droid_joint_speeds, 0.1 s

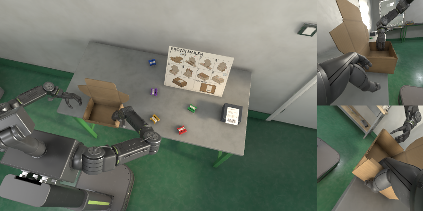R joints 46 45 -82 95 81 -44 -48, 412 -122 798, 1 -8 -100, 4 100 -8, 4, tips 12 31 102, 16 47 103, 4 49 103, -10 50 101, -24 50 92. L joints 39 50 -65 78 127 -59 -54, 433 177 859, -43 -42 -80, -52 84 -16, 50, tips 13 -8 105, 18 -71 105, 3 -70 105, -11 -71 102, -23 -73 92. Torso joints 801. Base. Camera -38 -548 2237, 39 12 -91, 24 -97 -3

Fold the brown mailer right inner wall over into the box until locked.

[0.00, 0.00, 0.00, 0.00, 0.00, 0.00, 0.00, 1.00, 0.000, 0.000, 0.000, 0.000, 0.000, 0.000, 0.000, 0.000, 0.000, 0.000, 0.000, 0.000, 0.000, 0.000, 0.000, 0.05, -0.44, 0.09, -0.78, 0.25, -0.17, 0.19, 0.38, 0.000, 0.000, 0.000, 0.000, 0.000, 0.000, 0.000, 0.000, 0.000, 0.000, 0.000, 0.000, 0.000, 0.000, 0.000, 0.000, 0.000, 0.000, 0.00]
